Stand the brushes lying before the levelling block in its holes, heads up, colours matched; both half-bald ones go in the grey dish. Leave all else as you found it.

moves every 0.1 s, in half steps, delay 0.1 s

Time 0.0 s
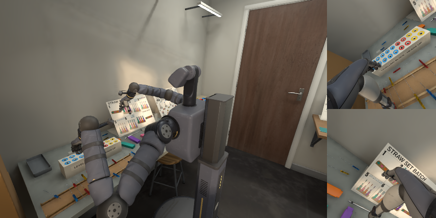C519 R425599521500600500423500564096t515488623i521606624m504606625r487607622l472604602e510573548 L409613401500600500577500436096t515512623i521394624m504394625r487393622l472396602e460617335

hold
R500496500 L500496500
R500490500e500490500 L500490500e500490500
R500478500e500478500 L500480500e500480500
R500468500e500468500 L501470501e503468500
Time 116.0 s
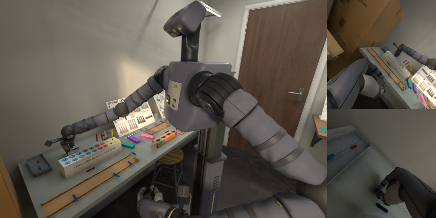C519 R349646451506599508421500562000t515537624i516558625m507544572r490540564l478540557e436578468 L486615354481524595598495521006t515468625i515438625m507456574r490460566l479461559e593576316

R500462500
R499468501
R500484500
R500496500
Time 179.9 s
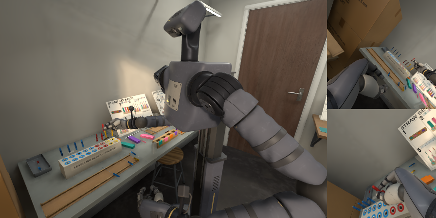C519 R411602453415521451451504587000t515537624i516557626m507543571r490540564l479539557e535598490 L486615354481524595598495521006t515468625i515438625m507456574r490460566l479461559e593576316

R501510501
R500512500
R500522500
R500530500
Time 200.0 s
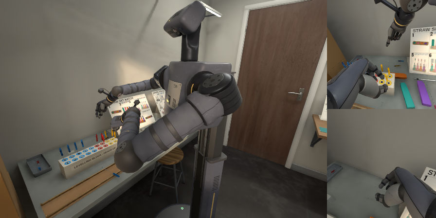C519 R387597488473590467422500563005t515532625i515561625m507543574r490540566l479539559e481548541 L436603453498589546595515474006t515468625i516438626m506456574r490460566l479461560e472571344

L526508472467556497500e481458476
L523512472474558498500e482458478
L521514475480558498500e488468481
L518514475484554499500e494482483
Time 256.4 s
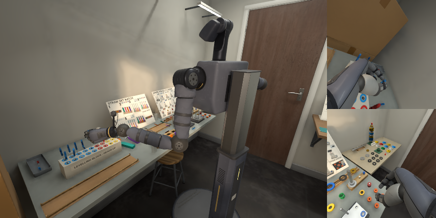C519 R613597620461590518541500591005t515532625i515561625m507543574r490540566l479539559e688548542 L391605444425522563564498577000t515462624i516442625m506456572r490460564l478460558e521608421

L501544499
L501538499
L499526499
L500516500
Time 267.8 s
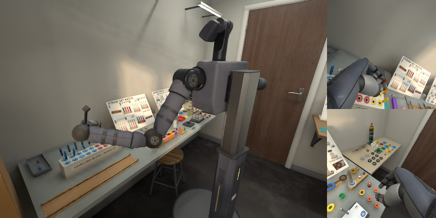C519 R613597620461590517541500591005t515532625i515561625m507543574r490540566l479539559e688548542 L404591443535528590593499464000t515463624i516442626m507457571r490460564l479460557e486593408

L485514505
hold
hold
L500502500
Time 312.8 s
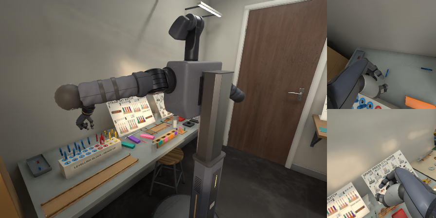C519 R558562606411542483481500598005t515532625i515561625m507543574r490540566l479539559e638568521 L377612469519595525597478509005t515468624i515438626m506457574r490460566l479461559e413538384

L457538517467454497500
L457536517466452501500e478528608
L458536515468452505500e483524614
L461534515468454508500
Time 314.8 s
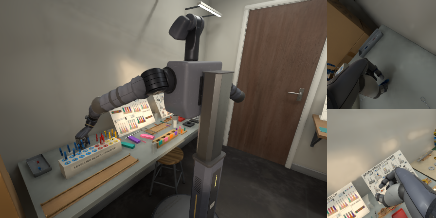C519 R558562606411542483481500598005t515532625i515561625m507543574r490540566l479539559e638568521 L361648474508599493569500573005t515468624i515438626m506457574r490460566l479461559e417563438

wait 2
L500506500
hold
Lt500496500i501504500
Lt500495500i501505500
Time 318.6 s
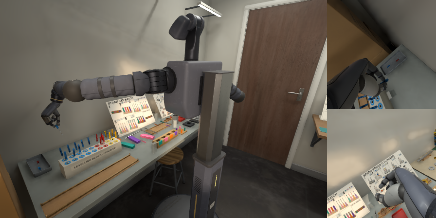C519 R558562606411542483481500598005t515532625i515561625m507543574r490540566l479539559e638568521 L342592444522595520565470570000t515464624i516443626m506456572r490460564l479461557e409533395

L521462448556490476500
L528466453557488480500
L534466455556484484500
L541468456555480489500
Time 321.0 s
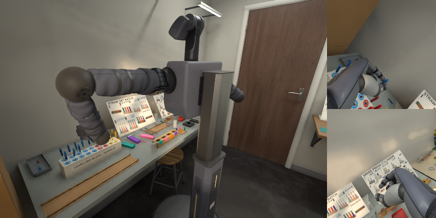C519 R558562606411542483481500598005t515532625i515561625m507543574r490540566l479539559e638568521 L397592437483517597598498518000t515464624i516443626m506456572r490459564l479461557e436522352

hold
hold
hold
hold
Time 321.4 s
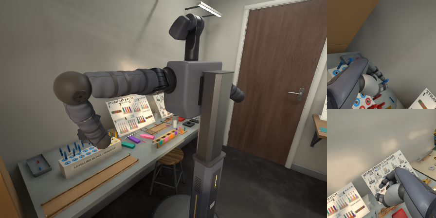C519 R558562606411542483481500598005t515532625i515561625m507543574r490540566l479539559e638568521 L398594437483517597598498518000t515464624i516443626m506456572r490459564l479461557e435523353

hold
L499516499504500498500
L499530499507500498500
L499530501
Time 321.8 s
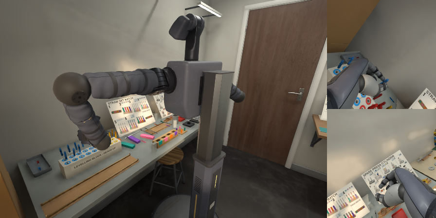C519 R558562606411542483481500598005t515532625i515561625m507543574r490540566l479539559e638568521 L398597437483515597598497518000t515464624i516443626m506456572r490459564l479461557e433525355

L499522501
L499514499
L501510499
L501510499
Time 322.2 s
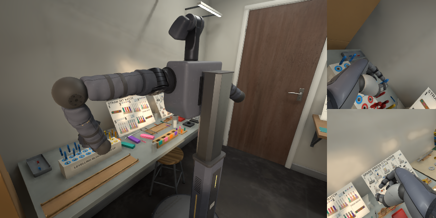C519 R558562606411542483481500598005t515532625i515561625m507543574r490540566l479539559e638568521 L397601437483514598598496518000t515464624i516443626m506456572r490459564l479461557e430527358

L500512500
L499520501
L500530500
L500540500
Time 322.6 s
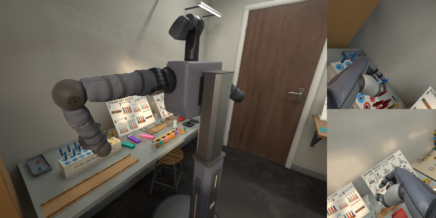C519 R558562606411542483481500598005t515532625i515561625m507543574r490540566l479539559e638568521 L397605437483514598598497518000t515464624i516443626m506456572r490459564l479461557e427530361

L500544500
L500542500e484534529
L500538500e489532520
L501528499
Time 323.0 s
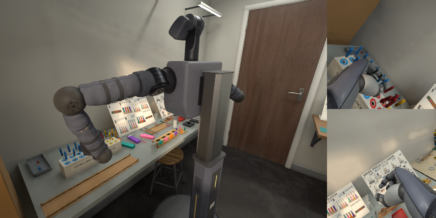C519 R558562606411542483481500598005t515532625i515561625m507543574r490540566l479539559e638568521 L398614437483514598598496518000t515464624i516443626m506456572r490459564l479461557e423537367

L500516500
hold
hold
L500500500
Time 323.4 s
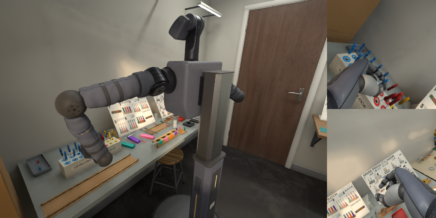C519 R558562606411542483481500598005t515532625i515561625m507543574r490540566l479539559e638568521 L398616437483514597598496518000t515464624i516443626m506456572r490459564l479461557e422539368

hold
Lt500498500
Lt500499500i500501500
Lt500501500i500499500
Lt500502500i500498500
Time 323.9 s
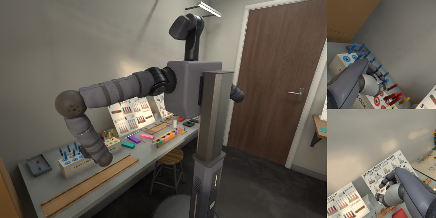C519 R558562606411542483481500598005t515532625i515561625m507543574r490540566l479539559e638568521 L398616437483514597598496518000t515464625i516443626m506456572r490459564l479461557e422539368

Lt500504500i499496500
Lt500504500i499496500
Lt500502500i499496500m500500501r500500501l500500501
Lm500500502
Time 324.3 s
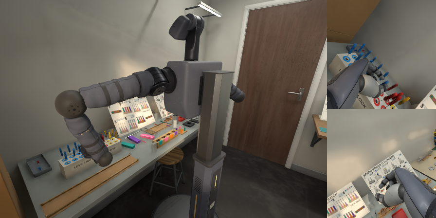C519 R558562606411542483481500598005t515532625i515561625m507543574r490540566l479539559e638568521 L398616437483514597598496518005t515468625i515440626m506456572r490460564l478461558e422539368

Lr500500502l500500502
Li500499500
Lm500500501
hold
L501496499
L506476497
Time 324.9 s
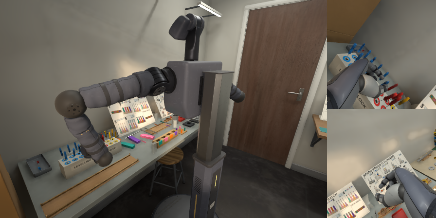C519 R558562606411542483481500598005t515532625i515561625m507543574r490540566l479539559e638568521 L398616437483514597598496518006t515468625i516438626m506456574r490460566l478461559e422539368

L507454498499502501500
L506438514487512505500
L505432532473522508500
L500438544465530511500
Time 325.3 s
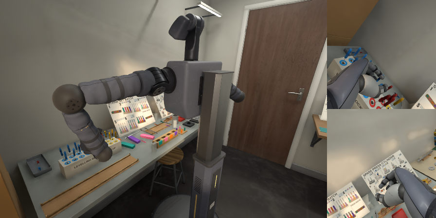C519 R558562606411542483481500598005t515532625i515561625m507543574r490540566l479539559e638568521 L399606438488520597599499513006t515468625i516438626m506456574r490460566l478461559e428527360

L496452545461536512500
L490464546459538514500
L486470544458538515500
L484476546459540517500
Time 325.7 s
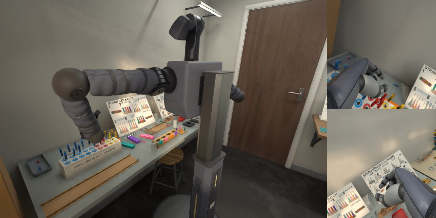C519 R558562606411542483481500598005t515532625i515561625m507543574r490540566l479539559e638568521 L399598448508547588599509486006t515468625i516438626m506456574r490460566l478461559e435518354

L484480549459540517500
L482486551461540518500
L482490554461540518500
Re501500501 L482496551464536518500e465520531
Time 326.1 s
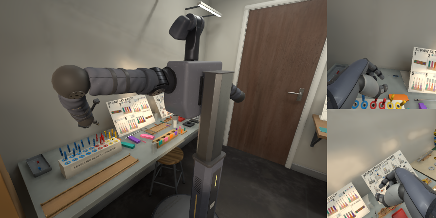C519 R558562606411542483481500598005t515532625i515561625m507543574r490540566l479539559e638568521 L396595458524572565588513454006t515468625i516438626m506456574r490460566l478461559e432520356

L483500547468532516500e466524533
L481504546468534516500
L477506556465538519500
L476514566464540524500
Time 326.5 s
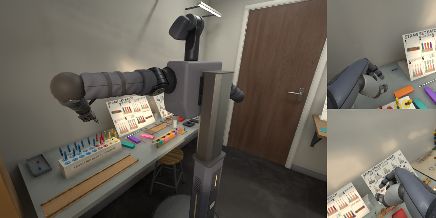C519 R558562606411542483481500598005t515532625i515561625m507543574r490540566l479539559e638568521 L392595467527589538571508430006t515468625i516438626m506456574r490460566l478461559e424528365

L475522573462540525500
L474530577464538526500
L471540583467536526500
L470550587471530522500
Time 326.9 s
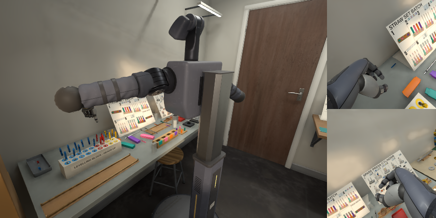C519 R558562606411542483481500598005t515532625i515561625m507543574r490540566l479539559e638568521 L386601482516599506547498412006t515468625i516438626m506456574r490460566l478461559e413542386

L470560590478522518500
L473570590485514513500
L477578588
L480580583500502503500
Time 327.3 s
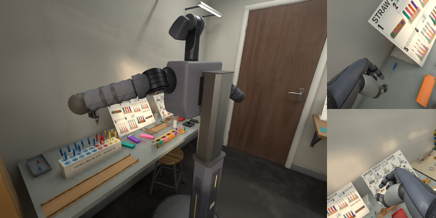C519 R558562606411542483481500598005t515532625i515561625m507543574r490540566l479539559e638568521 L379615501505599490534489407006t515468625i516438626m506456574r490460566l478461559e410553411

L485578571e514536590
L492570555
L495554537
L499538518
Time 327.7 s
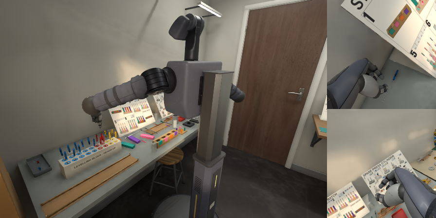C519 R558562606411542483481500598005t515532625i515561625m507543574r490540566l479539559e638568521 L377630515504599490533489406006t515468625i516438626m506456574r490459566l478461559e413560428

L500518506
hold
hold
hold
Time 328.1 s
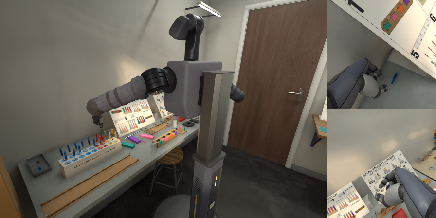C519 R558562606411542483481500598005t515532625i515561625m507543574r490540566l479539559e638568521 L377633517504599490534490406006t515468625i516438626m506456574r490459566l478461559e414561429

L497528500
L496556499
L500562500
L500548500
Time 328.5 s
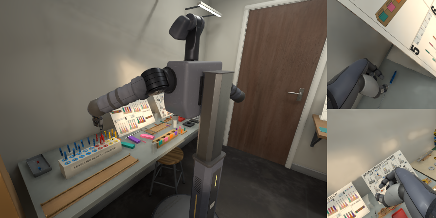C519 R558562606411542483481500598005t515532625i515561625m507543574r490540566l479539559e638568521 L376641517504599490534489406006t515468625i516438626m506456574r490459566l478461559e417565433

L500534500
L500524500
L499512499
L501506499
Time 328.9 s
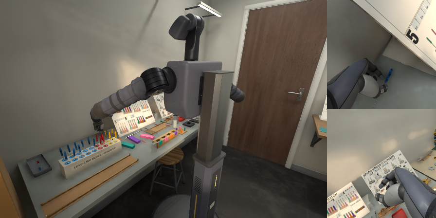C519 R558562606411542483481500598005t515532625i515561625m507543574r490540566l479539559e638568521 L376648517504599490534490406006t515468625i516438626m506456574r490459566l478461559e419568435

L503502497
L507502496
L508500494
L510500493
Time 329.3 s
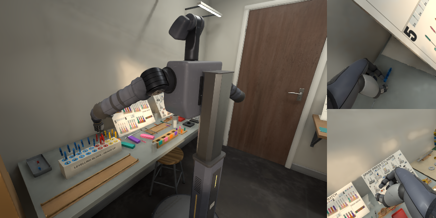C519 R558562606411542483481500598005t515532625i515561625m507543574r490540566l479539559e638568521 L377648516504599491534490406006t515468625i516438626m506456574r490459566l478461559e419568434

L508500491
L510500490
L511500491
L510500493
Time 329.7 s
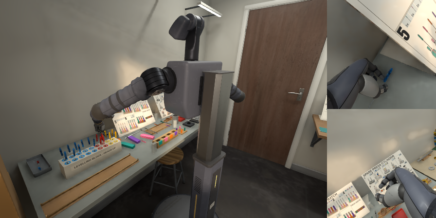C519 R558562606411542483481500598005t515532625i515561625m507543574r490540566l479539559e638568521 L379648515504599490534490406006t515468625i516438626m506456574r490460566l478461559e418568430

hold
hold
L500492500
L500484500
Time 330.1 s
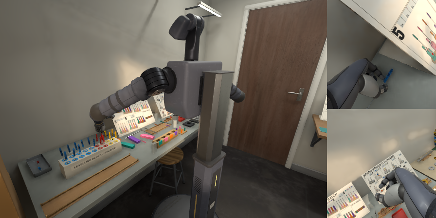C519 R558562606411542483481500598005t515532625i515561625m507543574r490540566l479539559e638568521 L380648514504599490534490406006t515468625i516438626m506456574r490459566l478461559e417568429

L500472500e488482492
L500468500e487478490
L499478499e490486493
L500494500e497498497
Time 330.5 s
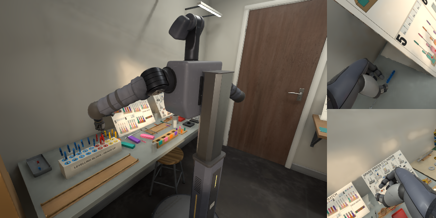C519 R558562606411542483481500598005t515532625i515561625m507543574r490540566l479539559e638568521 L380642514504599491534490406006t515468625i516438626m506456574r490459566l478461559e415564427

hold
hold
L501484501500496503500
L504468504499492504500
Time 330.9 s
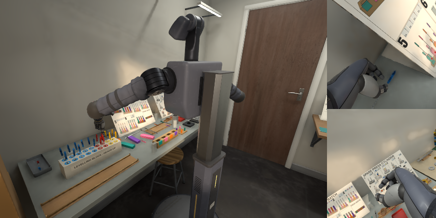C519 R558562606411542483481500598005t515532625i515561625m507543574r490540566l479539559e638568521 L380642514504599490534490407006t515468625i516438626m506456574r490459566l478461559e415564426

L510462507497486509500
L514464511497482511500
L515466514500474514500
L517468516503470514500
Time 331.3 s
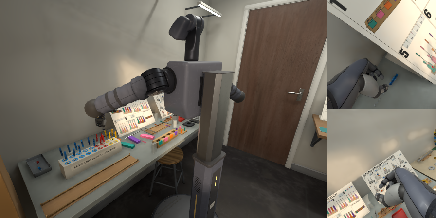C519 R558562606411542483481500598005t515532625i515561625m507543574r490540566l479539559e638568521 L382633516497599490548493413006t515468625i516438626m506456574r490459566l478461559e413561425

L520472516503468511500
L517476516506468508500
L513488512506474505500
L509500508504482501500
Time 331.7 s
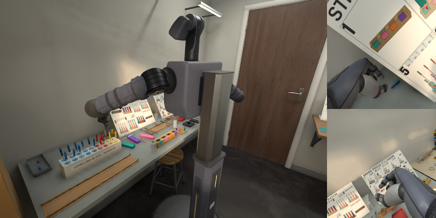C519 R558562606411542483481500598005t515532625i515561625m507543574r490540566l479539559e638568521 L385628519492599492565499424006t515468625i516438626m506456574r490460566l478461559e414563426

L506504505503490500500
L501502501
hold
hold
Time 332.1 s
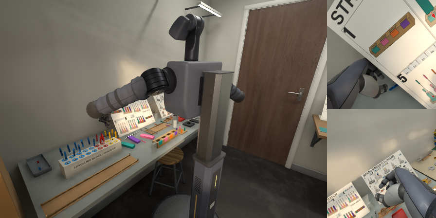C519 R558562606411542483481500598005t515532625i515561625m507543574r490540566l479539559e638568521 L386629520492599493570500428006t515468625i516438626m506456574r490459566l478461559e415564426

L501528499
L501558499
L504572498
L501568499e515522517
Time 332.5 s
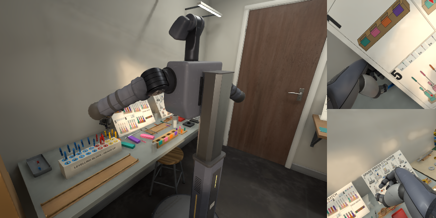C519 R558562606411542483481500598005t515532625i515561625m507543574r490540566l479539559e638568521 L387639520493599493570500428006t515468625i516438626m506456574r490459566l478461559e417568428

L501556499
L500542500
L500528500
L500516500
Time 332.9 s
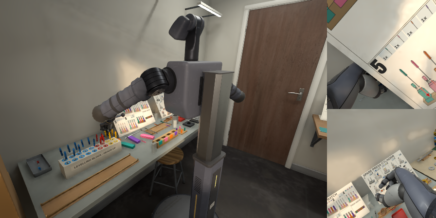C519 R558562606411542483481500598005t515532625i515561625m507543574r490540566l479539559e638568521 L387648520493599493570500428006t515468625i516438626m506456574r490459566l478461559e420571431

L500508500
hold
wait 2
L501504499t501494500i501505500
hold
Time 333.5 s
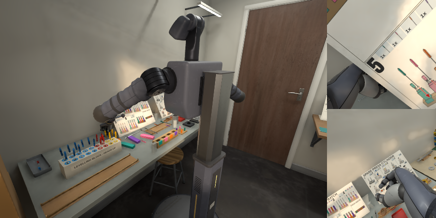C519 R558562606411542483481500598005t515532625i515561625m507543574r490540566l479539559e638568521 L387648520492599493570501428005t515467625i516439626m506456574r490460566l478461559e420571431

Li500506500
L500504497t500497499i500504499m500500499
Lm500500498r500500499l501500499
Lt500497499i501504499r500500498
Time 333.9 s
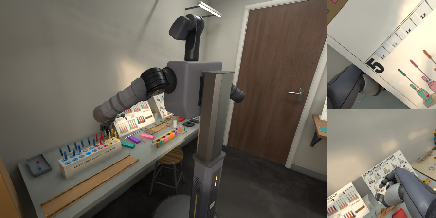C519 R558562606411542483481500598005t515532625i515561625m507543574r490540566l479539559e638568521 L387648520492600494570501428000t515463625i516442626m506456574r490459566l478461559e420571431

Lm500500498l501499498
hold
hold
L501502499
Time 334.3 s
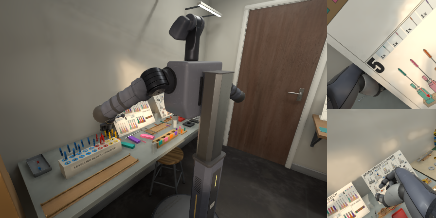C519 R558562606411542483481500598005t515532625i515561625m507543574r490540566l479539559e638568521 L386648520492600494570501428000t515463624i516443626m506456572r490459564l479460557e420571431

L501500499
L501494499
L501484499
L500474500
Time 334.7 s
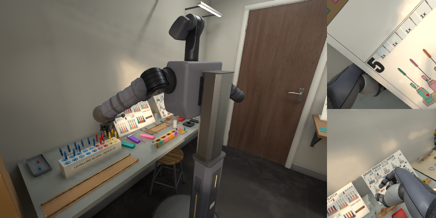C519 R558562606411542483481500598005t515532625i515561625m507543574r490540566l479539559e638568521 L387648520493599493570500428000t515463624i516443626m506456572r490459564l479460557e419571430

L499466499
L500462500
L500474500
hold
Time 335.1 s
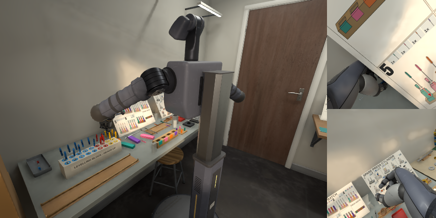C519 R558562606411542483481500598005t515532625i515561625m507543574r490540566l479539559e638568521 L387641520492599494570501428000t515463624i516443626m506456572r490459564l479460557e418568428

hold
hold
L491478480
L480456460
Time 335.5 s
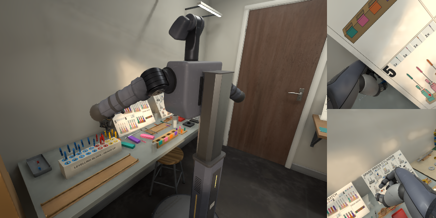C519 R558562606411542483481500598005t515532625i515561625m507543574r490540566l479539559e638568521 L386639519493599493570500428000t515463624i516443626m506456572r490459564l479460557e417567427

L471438431
L471432412499502501500e474448412
L469426402497514506500
L475426404496526513500
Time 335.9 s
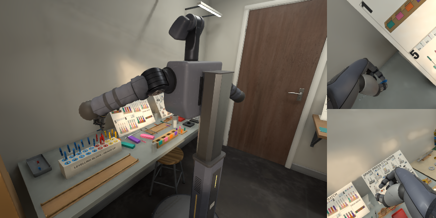C519 R558562606411542483481500598005t515532625i515561625m507543574r490540566l479539559e638568521 L380625501490599493567502425000t515463624i516443626m506456572r490459564l479460557e412557409

L485430414494538521500
L491436425491548530500
L495444432488552536500
L498448438485552539500
